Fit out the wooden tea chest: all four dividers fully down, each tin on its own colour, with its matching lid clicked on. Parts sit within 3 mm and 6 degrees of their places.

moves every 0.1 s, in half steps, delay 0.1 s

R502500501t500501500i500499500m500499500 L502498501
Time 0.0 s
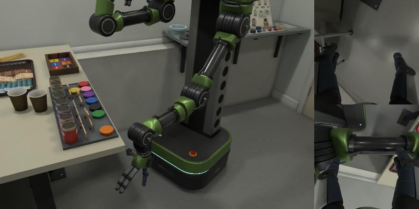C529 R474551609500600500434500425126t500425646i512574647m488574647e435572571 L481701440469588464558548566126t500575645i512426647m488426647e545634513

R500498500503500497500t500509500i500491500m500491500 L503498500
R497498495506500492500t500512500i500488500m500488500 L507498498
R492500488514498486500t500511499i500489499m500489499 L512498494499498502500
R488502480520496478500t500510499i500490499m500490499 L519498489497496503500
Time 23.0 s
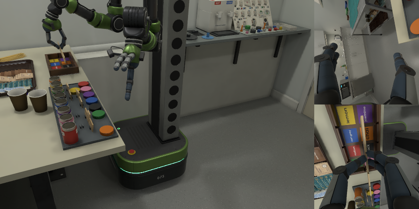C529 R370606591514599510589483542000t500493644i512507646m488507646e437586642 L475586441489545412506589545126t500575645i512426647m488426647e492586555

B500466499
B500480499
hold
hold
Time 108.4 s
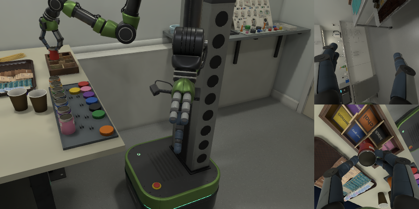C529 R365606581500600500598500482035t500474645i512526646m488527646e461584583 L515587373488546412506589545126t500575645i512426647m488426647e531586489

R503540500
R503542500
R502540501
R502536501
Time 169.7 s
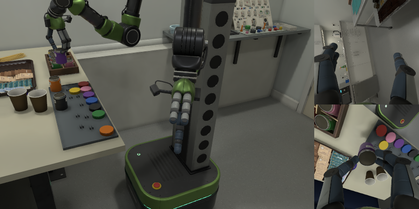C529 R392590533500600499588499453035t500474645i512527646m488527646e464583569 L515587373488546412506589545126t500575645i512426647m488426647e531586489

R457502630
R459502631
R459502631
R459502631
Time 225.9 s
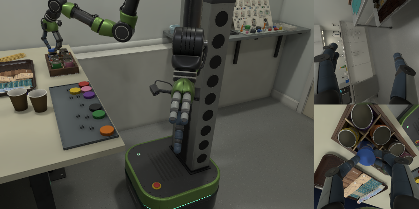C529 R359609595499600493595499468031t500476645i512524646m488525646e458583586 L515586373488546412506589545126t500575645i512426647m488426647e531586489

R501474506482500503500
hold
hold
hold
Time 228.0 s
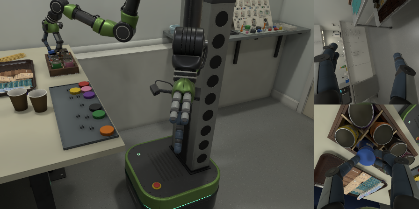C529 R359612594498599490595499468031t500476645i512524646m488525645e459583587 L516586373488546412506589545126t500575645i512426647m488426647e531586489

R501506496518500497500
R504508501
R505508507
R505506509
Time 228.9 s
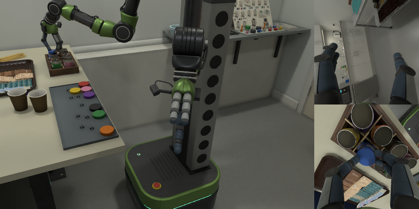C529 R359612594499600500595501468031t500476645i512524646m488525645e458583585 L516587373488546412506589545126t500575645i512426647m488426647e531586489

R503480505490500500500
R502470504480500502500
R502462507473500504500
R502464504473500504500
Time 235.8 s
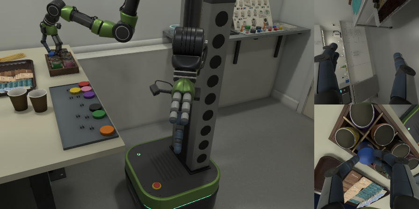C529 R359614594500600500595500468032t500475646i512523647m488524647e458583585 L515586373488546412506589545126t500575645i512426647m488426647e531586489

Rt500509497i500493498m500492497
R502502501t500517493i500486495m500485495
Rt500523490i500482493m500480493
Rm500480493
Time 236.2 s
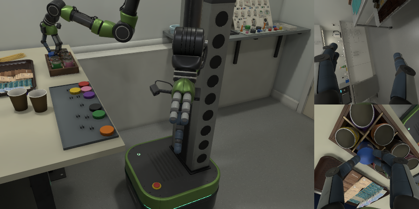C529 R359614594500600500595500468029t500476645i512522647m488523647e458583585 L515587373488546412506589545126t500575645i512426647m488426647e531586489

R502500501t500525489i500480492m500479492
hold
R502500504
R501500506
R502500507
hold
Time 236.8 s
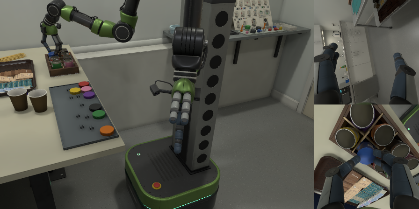C529 R359614594500600500595500468029t500477645i512523647m488523647e458583585 L515587373488546412506589545126t500575645i512426647m488426647e531586489

R502500504
hold
hold
R502506501
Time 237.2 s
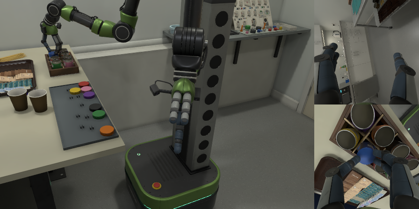C529 R359614595500600500595500468029t500477645i512523647m488523647e458583585 L515587373488546412506589545126t500575645i512426647m488426647e531586489

R502512501
R502518501
R502524501
hold
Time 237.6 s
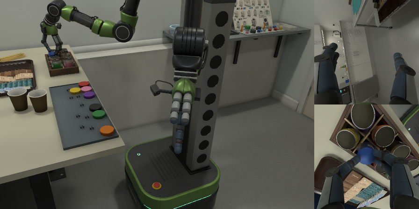C529 R359614595500600500595500468029t500477645i512523647m488524647e458583585 L516587373488546412506589545126t500575645i512426647m488426647e531586489

R502524501
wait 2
R504530501
R504534501
R504536501
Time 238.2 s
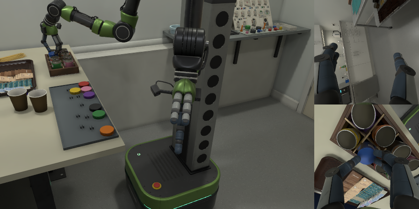C529 R358614595499600500595501468029t500478644i512524647m488525647e458583585 L516587372488546412506589545126t500575645i512426647m488426647e531586489

hold
hold
hold
R502522501
R503512503
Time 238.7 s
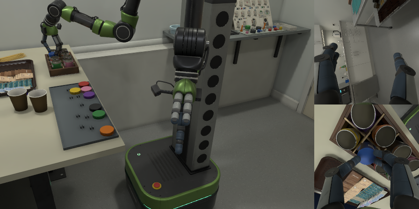C529 R358615595499600500595501468029t500477644i512524646m488525647e458583585 L516587372488546412506589545126t500575645i512426647m488426647e531586489

R503504503
R504500501
R504498501
hold
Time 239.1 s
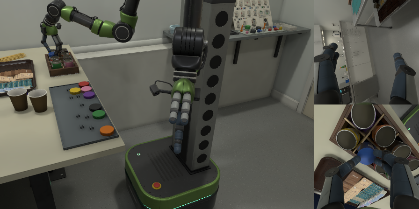C529 R358615595500600500595500468029t500478644i512524646m488524647e458583585 L515587373488546412506589545126t500575645i512426647m488426647e531586489

hold
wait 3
Rt500517494i500484495m500483495
Rt500505499i500495498m500494498
Rt500496501i500502500m500501499
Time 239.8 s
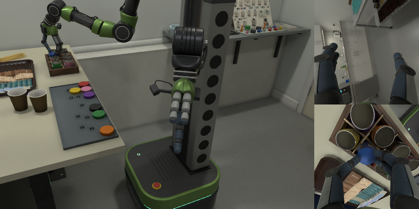C529 R359615595500600500595500468029t500477644i512524646m488524647e458583585 L515586373488546412506589545126t500575645i512426647m488426647e531586489

Rt500495501i500503500m500502499
R500500500t500494501i500504500m500503500
R500498500t500495501
R500492500t500496501i500501500
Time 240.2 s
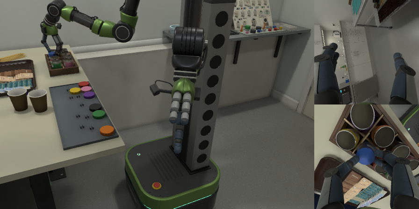C529 R359614595500600500595500468035t500473645i512526646m488526646e458583585 L515586373488546412506589545126t500575645i512426647m488426647e531586489

R504484498
R512472489t500500501
R526464474500498500500t500502500
R546462452500496500500
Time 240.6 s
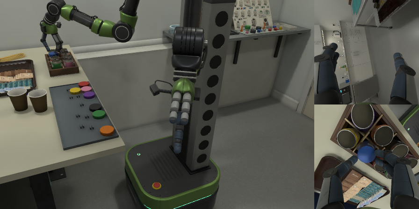C529 R359612594500600500595500468040t500470646i512527646m488527646e458583585 L515586373488546412506589545126t500575645i512426647m488426647e531586489

R562468432500494500500
R576474418500494500500
R584480408500494500500
R588486404498494499500
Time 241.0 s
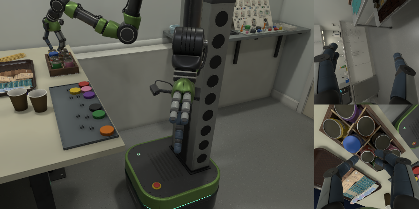C529 R368607584500600500596500471038t500472646i512527646m488527646e465584583 L515586373488546412506589545126t500575645i512426647m488426647e531586489

R590492403498494499500
R589496405498494499500
R590498403498494499500
R589502402498494499500
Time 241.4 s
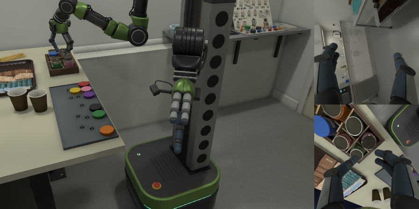C529 R383605567500600500597500474038t500472646i512527646m488527646e476586582 L515587373488546412506589545126t500575645i512426647m488426647e531586489

R589504402498494499500
R588508404500494497500
R588512404498494499500
R584518408498494499500
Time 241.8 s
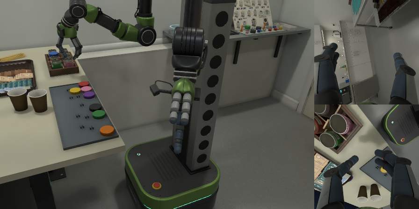C529 R398605549500600500597500478038t500472646i512527646m488527646e484586584 L515587373488546412506589545126t500575645i512426647m488426647e531586489

R578524416498494499500
R563534435
R545546454
R526556474500498500500
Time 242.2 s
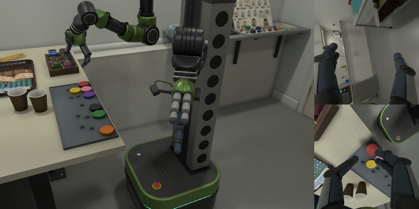C529 R412609534500600500598500481038t500472646i512527646m488527646e486586586 L515587373488546412506589545126t500575645i512426647m488426647e531586489

R512560489
R506550499
R502536504
R500518503
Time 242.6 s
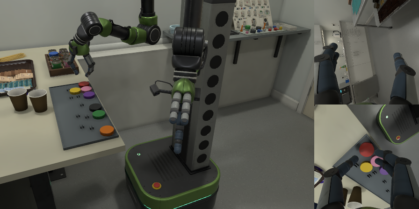C529 R415619531500600501598500482038t500472646i512527646m488527646e488586589 L515587373488546412506589545126t500575645i512426647m488426647e531586489

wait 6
R500500503
hold
hold
R502504501
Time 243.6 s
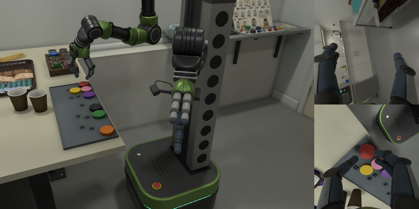C529 R415622531500600500598500482038t500472646i512527646m488527646e489586589 L515587373488546412506589545126t500575645i512426647m488426647e531586489

R503510503
R503520503
R503528503
R502530501
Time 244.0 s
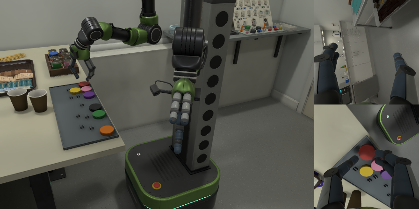C529 R415624531500600500598500482038t500472646i512527646m488527646e489586590 L515587373488546412506589545126t500575645i512426647m488426647e531586489

R502528501
R502520501
R502512501
R502506501
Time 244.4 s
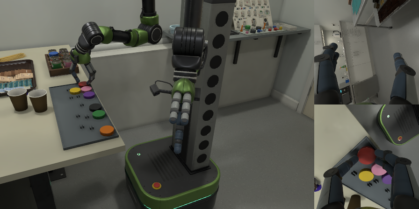C529 R415628531500600500598500482038t500472646i512527646m488527646e490586591 L515587373488546412506589545126t500575645i512426647m488426647e531586489

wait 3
Ri500497500m500497500
R502498501i500496500m500496500
Ri500496500m500501500
Ri500496500m500501500
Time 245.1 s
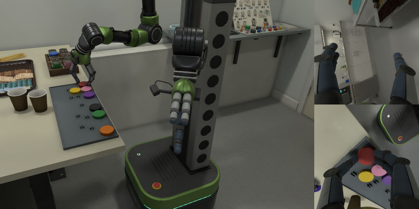C529 R415629531500600500598500482036t500472646i512524646m488525646e490586591 L515587373488546412506589545126t500575645i512426647m488426647e531586489

Ri500496500
Rt500507498i500497499m500495499
hold
R500498503i500497499
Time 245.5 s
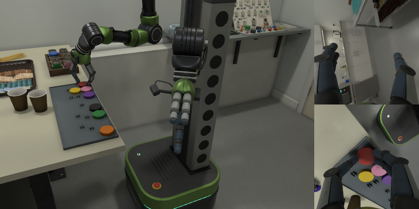C529 R415629531500600500598500482032t500474645i512523646m488524646e490586591 L515587373488546412506589545126t500575645i512426647m488426647e531586489

R500498503t500504499i500497499m500497499
R500494503i500496499m500496499
R500488500t500505499m500495499
R500476500t500506499i500495499
R500458500t500507498i500494499m500494499
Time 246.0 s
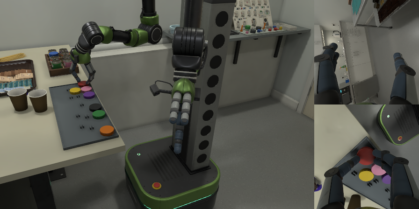C529 R415628531500600500598500482030t500476645i512522646m488524646e490586591 L515587373488546412506589545126t500575645i512426647m488426647e531586489

R502438501t500508497i500494498m500493498
R502414501t500509497i500493498
R502396501t500510497i500492498m500492498
R499394502498502499500t500511497m500491498
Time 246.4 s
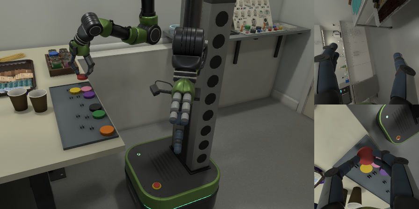C529 R415616531500600500598500482030t500476644i512522646m488524646e489586589 L515587373488546412506589545126t500575645i512426647m488426647e531586489

R494406508i500491497
R477426525497502500500t500512496i500490497m500490497
R460444547496500502500t500513496m500489497
R435460571493500502500t500514495i500489496m500488496
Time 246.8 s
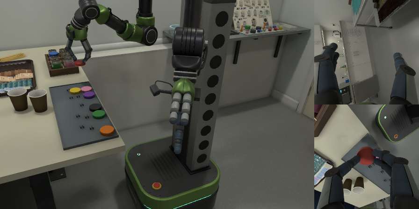C529 R413601533500600499598500481029t500476644i512522646m488524646e484586584 L515587372488546412506589545126t500575645i512426647m488426647e531586489

R419472589492502501500t500515495i500488496
R408480598492502501500i500487496m500487496
R406486601492502501500t500516494i500487495
R406494601492502504500t500517494i500486495m500486495
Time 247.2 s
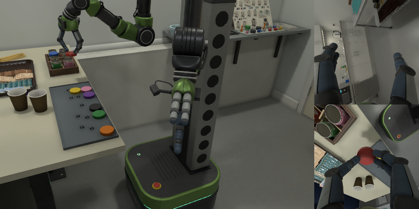C529 R399596548500600494598499480029t500476644i512522646m488524646e481586582 L515587373488546412506589545126t500575645i512426647m488426647e531586489

R406498601492502504500t500518493i500485495m500485495
R406504601492502504500t500519493m500484495
R406508601492502504500i500484494
R408516598492502504500t500520492i500483494m500483494
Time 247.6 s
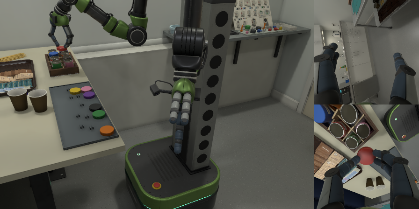C529 R382596565499599488598499480029t500476644i512522646m488524646e473586582 L515587373488546412506589545126t500575645i512426647m488426647e531586489

R416524592493502502500t500521492m500482494
R433534574493502502500
R452538554t500523490i500481493m500481493
R475536531497502503500
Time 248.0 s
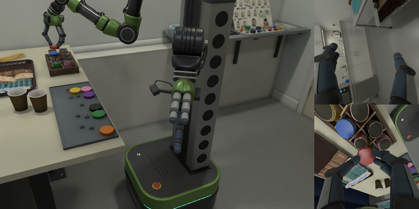C529 R368600580498599484598498479029t500476644i512522646m488524646e464584584 L515586373488546412506589545126t500575645i512426647m488426647e531586489

R492528514t500521492i500483494m500483494
R500516503t500516495i500487496m500487496
R503508500500500500500
hold
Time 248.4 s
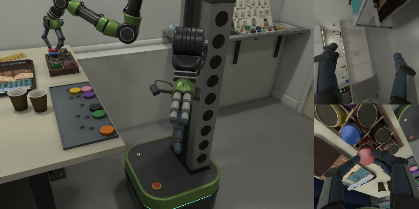C529 R366605583497598483598499478029t500476644i512522646m488524646e464584585 L515586373488546412506589545126t500575645i512426647m488426647e531586489

hold
hold
R502502501
R503508503
R503520503
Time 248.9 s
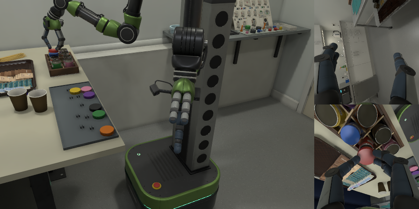C529 R366606583497598483598499478029t500476644i512522646m488524646e464584585 L515587373488546412506589545126t500575645i512426647m488426647e531586489

R503528503
R502526501
R502520501
R503514500
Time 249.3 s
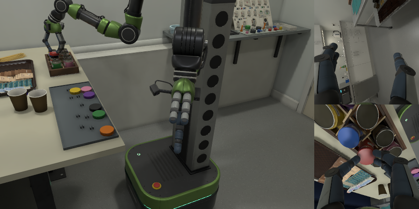C529 R366610583497598483598499478029t500476644i512522646m488524646e465584585 L515586373488546412506589545126t500575645i512426647m488426647e531586489

R503510500
R501506498
R501502498
R501500496
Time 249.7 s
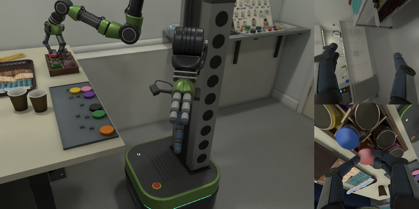C529 R366612583497598483598499478029t500476644i512522646m488524646e466585585 L515586373488546412506589545126t500575645i512426647m488426647e531586489

R501500496
R501502496506500499500
R501504493514500498500
R501504493518500497500
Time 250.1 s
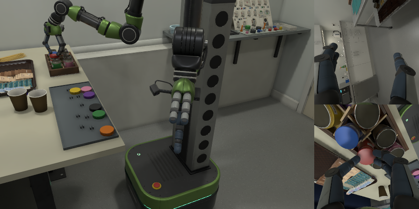C529 R366612582498599485598499478029t500476644i512522646m488524646e466585585 L515586373488546412506589545126t500575645i512426647m488426647e531586489

R501502493520500498500
R499502494518500497500
R501502496517500498500
R500500500512500497500
